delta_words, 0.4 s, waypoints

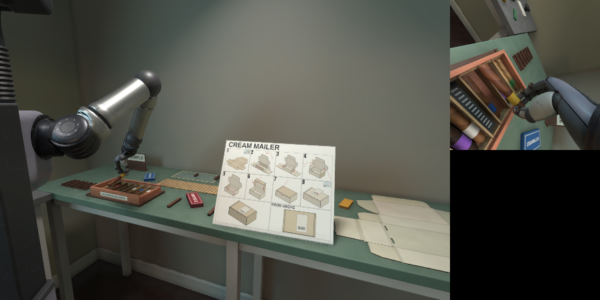R -467 326 1044, 8 98 20, -92 -1 38, 12, tips 12 27 104, 20 51 105, 5 51 105, -8 35 49. Base. Camera 411, 0 20 98, 100 -1 0

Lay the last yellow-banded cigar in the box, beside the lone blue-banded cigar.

R left 1 down 10 ccw 1 close 12t500507498i500497499m501496498r500500500 B500500500
